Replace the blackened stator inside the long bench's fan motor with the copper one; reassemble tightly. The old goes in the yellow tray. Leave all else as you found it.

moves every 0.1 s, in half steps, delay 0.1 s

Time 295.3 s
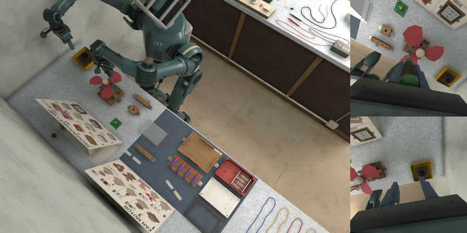C567 R351790481500600500424500565056e377749550 L410799441500600500402500519029e470732398

L500506500500434500500e504482514
L500506500500508500500
L500504500500580500500
L500504500500614500500e493532479
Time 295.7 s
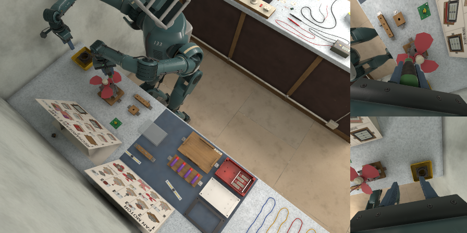C567 R351790481500600500424500565056e377749550 L410799441500600500400500497029e470732398

L498504499502622499500
L498504499502622499500e491534482
L499504498502622499500
L500504500500624500500e494530485
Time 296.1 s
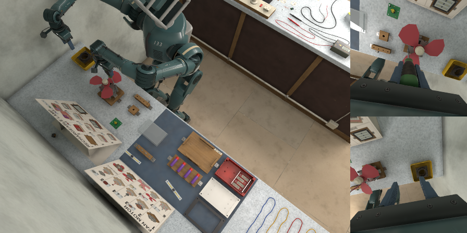C567 R351790481500600500424500565056e377749550 L410799441500600500433500574029e468738394

L500504500500624500500
L500504500500624500500e493528489
L499504498502622499500
L499504498502622499500
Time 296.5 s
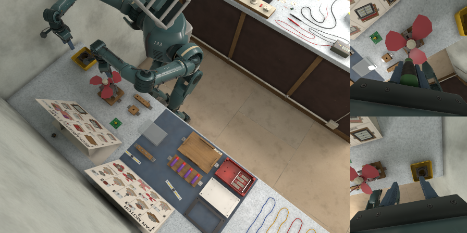C567 R351790481500600500424500565056e377749550 L410799441500600500515500599029e467744392

L500504500502624499500e494526491
L500504500500624500500
L500504500500624500500
L500504500500624500500e495524495
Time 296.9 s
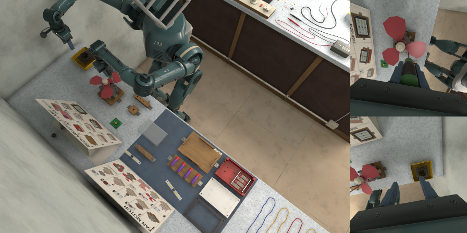C567 R351790481500600500424500565056e377749550 L410799441500600500586500551029e465749391

L499504498502622499500
L499504498502622499500
L499504498502624499500e497520495
L500504500500624500500
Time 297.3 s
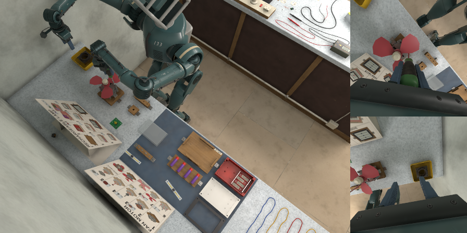C567 R351790481500600500424500565056e377749550 L410799441500600500594500465029e465754390

L500504500500622500500
L500504500500622500500e497520497
L499504498502616499500
L499504498502574499500
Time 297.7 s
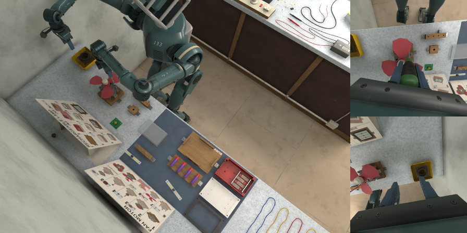C567 R351790481500600500424500565056e377749550 L410799441500600500533500406029e464757390

L499504498500530500500
hold
hold
L500498500500486500500
